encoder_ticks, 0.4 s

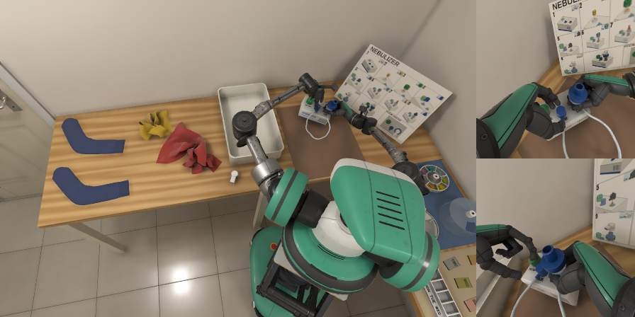R joints 100 -10 -136 35 47 31 149, 646 221 946, -27 89 -37, 96 29 0, 0, tips 17 40 121, 17 56 122, 6 45 63, -10 43 55, -22 42 51. L joints 105 59 -90 88 86 -60 42, 623 263 995, -5 -30 -95, -99 -9 7, 32, tips 15 -24 124, 23 -70 125, 6 -70 125, -10 -40 66, -22 -39 60. Torso joints 219. Base. Camera -311 203 1997, 42 22 -88, 48 -88 1
3185,1937,502,2452,2579,2396,3746,0,17,40,121,17,56,122,6,45,63,-10,43,55,-22,42,51,3243,2723,1020,3052,3023,1370,2525,32,15,-24,124,23,-70,125,6,-70,125,-10,-40,66,-22,-39,60,219,0,0,2048

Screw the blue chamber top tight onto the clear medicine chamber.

3181,1944,501,2455,2578,2397,3744,0,18,67,107,23,25,104,6,45,63,-10,43,55,-21,41,52,3243,2721,1020,3050,3022,1369,2526,31,15,-24,124,24,-70,126,6,-70,126,-10,-40,67,-21,-39,60,219,0,0,2048
